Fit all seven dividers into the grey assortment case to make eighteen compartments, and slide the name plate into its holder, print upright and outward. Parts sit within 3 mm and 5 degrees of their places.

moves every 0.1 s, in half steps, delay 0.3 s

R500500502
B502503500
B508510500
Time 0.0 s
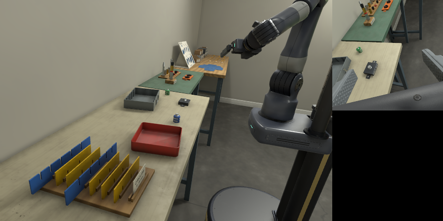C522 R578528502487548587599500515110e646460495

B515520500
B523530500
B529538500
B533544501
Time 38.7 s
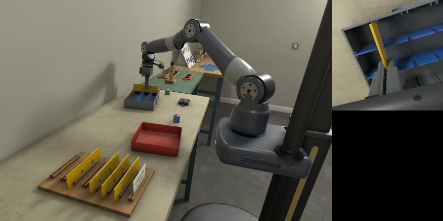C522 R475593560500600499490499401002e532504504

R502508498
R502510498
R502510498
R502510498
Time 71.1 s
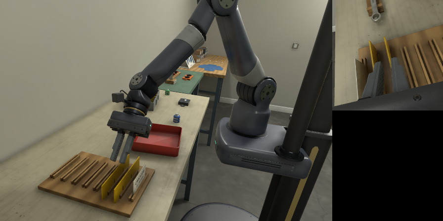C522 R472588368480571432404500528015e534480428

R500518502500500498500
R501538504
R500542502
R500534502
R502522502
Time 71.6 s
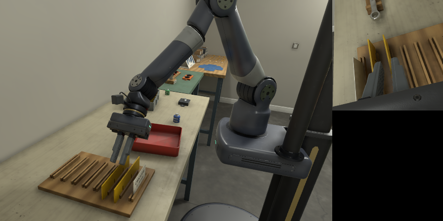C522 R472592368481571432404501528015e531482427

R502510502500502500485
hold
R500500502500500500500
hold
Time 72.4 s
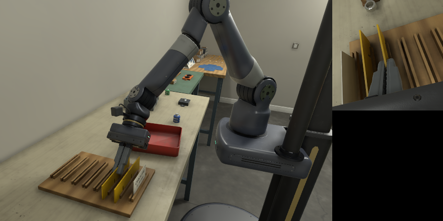C522 R472597368480571433404501529002e528485426

R502414555499512504500
R502434587498520502500
R500464612500526498500
R499484628501530496500
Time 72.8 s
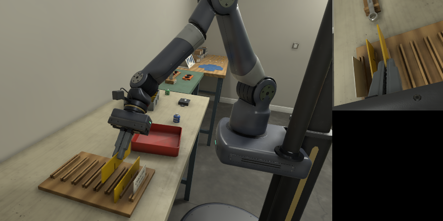C522 R471582374476570433406500533002e538476432

R501494628501532496500
R501500630501536496500
R499502630501536496500
R499502630501536496500
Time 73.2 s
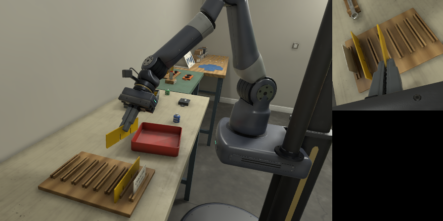C522 R471577399464571439415502553002e546469443

R500500632501538496500
R500500632502538498500
R499502630502536500500
R499502630502536500500
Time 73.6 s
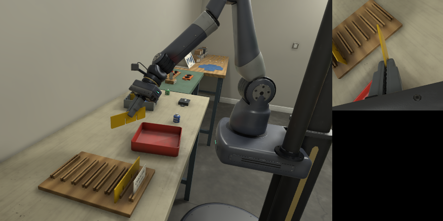C522 R470577431449573453435504576002e551467452

R500500632500538500500
R500500632500536500500
R500500632502534502500
R500500634505534503500
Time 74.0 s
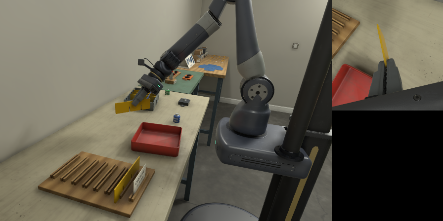C522 R470577456440573467455504589002e554466460

R502500632503534504500
R502500632503532504500
R500500632505530503500
R501502630505530503500
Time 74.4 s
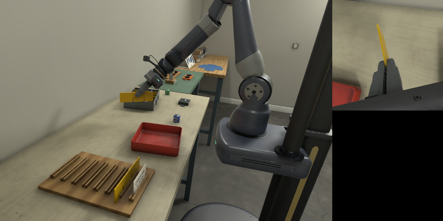C522 R470577485432572484479502598002e555468468

R503508630503528504500
R503518617503522504500
R502528603502518502500
R502534565500512498500
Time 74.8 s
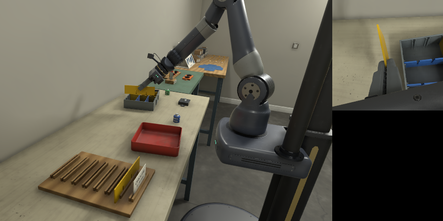C522 R470578513429570500500500600002e553471478

R502534532497508496500
R500522512
hold
hold
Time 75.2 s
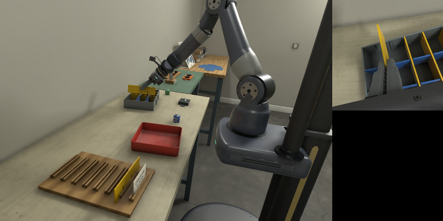C522 R470586529430571507510501599002e550477487

hold
hold
R502498498
R501498496
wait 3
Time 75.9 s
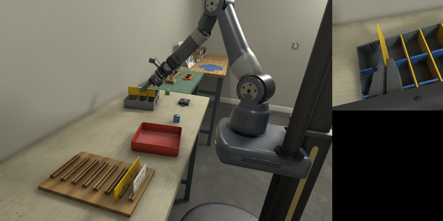C522 R470586529430571507510501599002e549478487

R502502500
R502506502
R503508504498500502500
R500510502
R500510500
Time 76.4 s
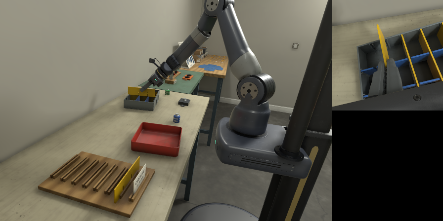C522 R470587529430571507510501599002e549478488

R502510500
R502510500
R502510500
R500510500
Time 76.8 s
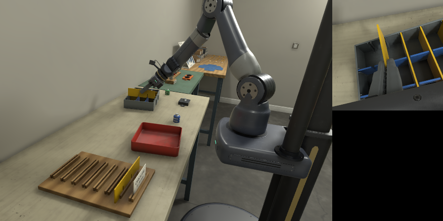C522 R470589529429570506510501599002e548480489

R500510500
R502510500
R502510500
R500510500
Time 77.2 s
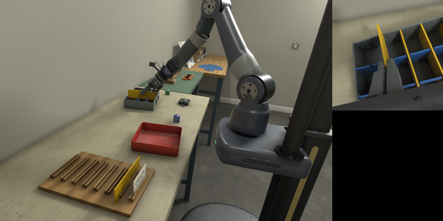C522 R470592529429570506510502599002e547481491

R500510500
R502510500
R502510500
R500510500
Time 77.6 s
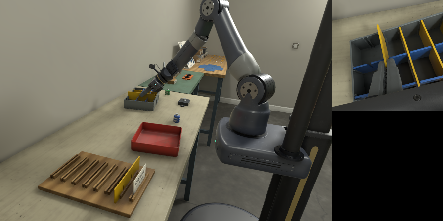C522 R470594529429571506510501599002e545482492

R500510500
R500510500
R500512500
R500512500
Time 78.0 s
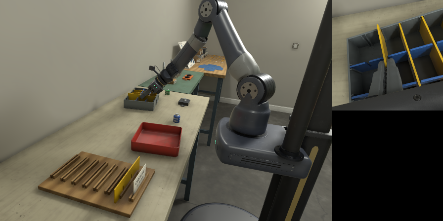C522 R470597529429571506510501599002e544484493

R500510500
R500508500
R500508500
R500508500
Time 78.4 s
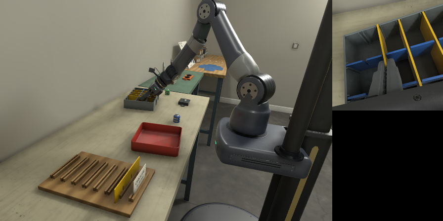C522 R470599529429571506510501599002e543485494

hold
hold
R500500500500500500500
hold
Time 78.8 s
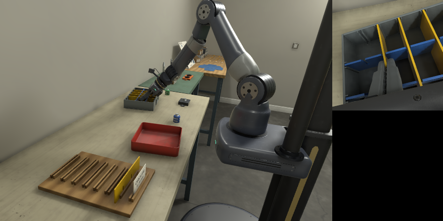C522 R470600529430571506510501599002e543485494

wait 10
R502498500500500500513
hold
hold
R500500500
hold
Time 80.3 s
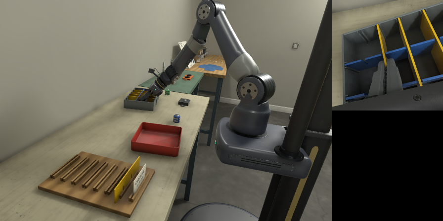C522 R470600529430571506510501599015e543485494

R502484498
R501458496500498502500
R501436471501494504500
R502424435501488504500
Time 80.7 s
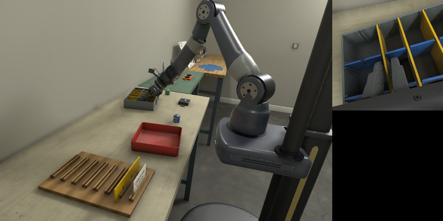C522 R470599529430571506510501599015e544485493

R504434400498480500500
R505460379491474496500
R505482369486470488500
R508494364485466484500
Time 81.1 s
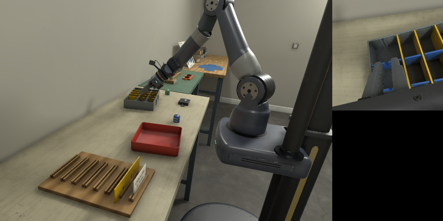C522 R470584516428570500501502600015e550475483

R508500364487464482500
R510504364489464482500
R510504362492462479500
R512502366496460478500
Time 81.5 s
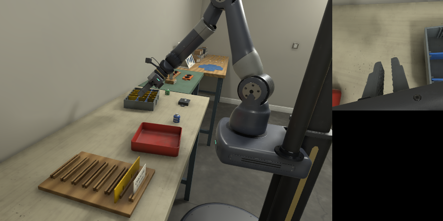C522 R471582488439575477479512597015e552470473

R513502368500460478500
R511502370502458477500
R511502370506458479500
R513502372511458480500
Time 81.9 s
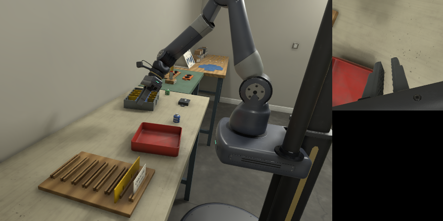C522 R474583458461583460455520587015e549469463

R514502376515458481500
R510502378520458484500
R508502377522460488500
R508500379525462489500
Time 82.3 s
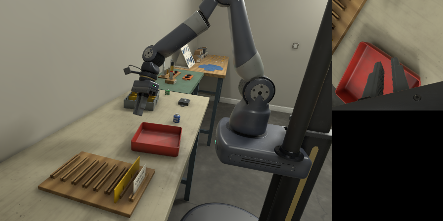C522 R477583431487590459433522571015e545470451

R507500383526466495500
R505500383528468499500
R505500381529470503500
R503502382526474508500
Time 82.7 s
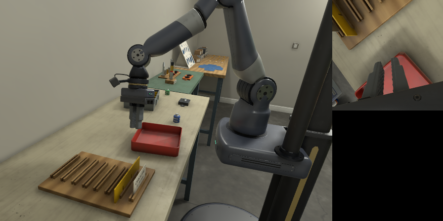C522 R479584401504598479415514550015e541473436

R501506384520478511500
R501510392512480510500
R501516416503484506500
R503524449500490502500
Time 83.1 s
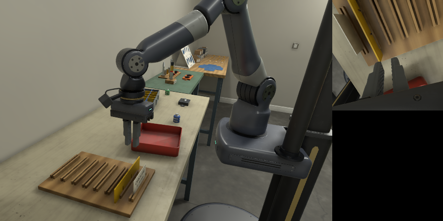C522 R479585378502600497407503536015e539479418

R502520475
R501510492
R500500500
hold
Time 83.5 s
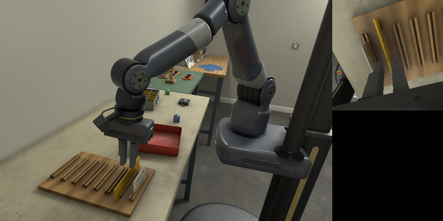C522 R480590364499600500404500529015e537485410

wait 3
R501498504
hold
R503498504
hold
